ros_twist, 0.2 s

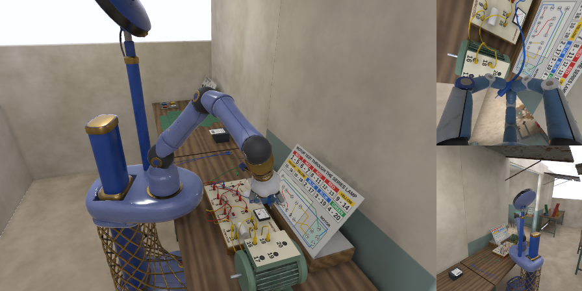R 483 -262 370, 27 31 -91, 93 18 33, 7, tips 0 -14 133, 8 7 131, -6 7 131. Base. Camera 338 -886 909, -4 88 -48, 100 4 1

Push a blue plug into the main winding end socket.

twist: {linear: {x: -0.015, y: -0.095, z: -0.240}, angular: {x: 1.10, y: -0.34, z: -0.67}}
gripper: {position: 0.000}
thumb: {thumb_x: 0.000, thumb_y: 0.003, thumb_z: -0.005}
index: {index_x: 0.000, index_y: 0.000, index_z: 0.000}
middle: {middle_x: 0.000, middle_y: 0.000, middle_z: 0.000}
cmd_vel: {linear: {x: 0.000, y: 0.000}, angular: {z: 0.00}}
